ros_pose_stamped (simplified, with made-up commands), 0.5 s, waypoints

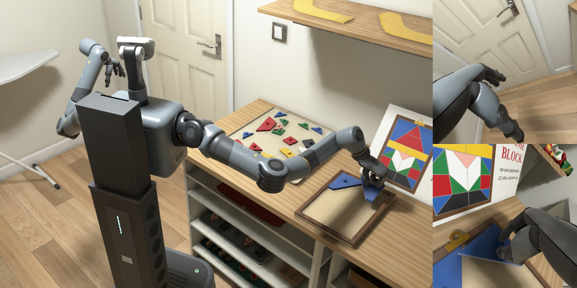R 321 -794 76, 0 0 -100, -1 -100 0, 1, tips 17 34 124, 25 59 125, 6 44 70, -13 41 62. L 450 426 228, 0 0 -100, -100 0 0, 96, tips 17 13 122, 29 -106 123, 6 -107 125, -18 -107 121. Base. Camera -998 -796 1105, 74 36 -57, 42 -91 -3
right_pose: {position: {x: 0.3213, y: -0.7940, z: 0.0762}, orientation: {x: -1.000, y: 0.005, z: 0.001, w: 0.002}}
right_gripper: {position: 0.0011}
right_thumb: {thumb_x: 0.0167, thumb_y: 0.0338, thumb_z: 0.1235}
right_index: {index_x: 0.0245, index_y: 0.0587, index_z: 0.1248}
right_middle: {middle_x: 0.0056, middle_y: 0.0442, middle_z: 0.0699}
right_ring: {ring_x: -0.0133, ring_y: 0.0414, ring_z: 0.0619}
left_pose: {position: {x: 0.4504, y: 0.4258, z: 0.2284}, orientation: {x: -0.707, y: 0.707, z: 0.000, w: 0.000}}
left_gripper: {position: 0.0960}
left_thumb: {thumb_x: 0.0169, thumb_y: 0.0126, thumb_z: 0.1220}
left_index: {index_x: 0.0291, index_y: -0.1060, index_z: 0.1235}
left_middle: {middle_x: 0.0056, middle_y: -0.1069, middle_z: 0.1246}
left_ring: {ring_x: -0.0180, ring_y: -0.1070, ring_z: 0.1210}
base: {forward: 0.0000, left: 0.0000, turn_left: 0.000}

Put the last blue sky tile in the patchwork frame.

right_pose: {position: {x: 0.3131, y: -0.8139, z: 0.0586}, orientation: {x: -1.000, y: 0.029, z: -0.001, w: 0.000}}
right_gripper: {position: 0.0000}
right_thumb: {thumb_x: 0.0171, thumb_y: 0.0366, thumb_z: 0.1228}
right_index: {index_x: 0.0244, index_y: 0.0556, index_z: 0.1239}
right_middle: {middle_x: 0.0056, middle_y: 0.0441, middle_z: 0.0705}
right_ring: {ring_x: -0.0132, ring_y: 0.0409, ring_z: 0.0622}
left_pose: {position: {x: 0.4506, y: 0.4261, z: 0.2280}, orientation: {x: -0.707, y: 0.707, z: 0.000, w: 0.000}}
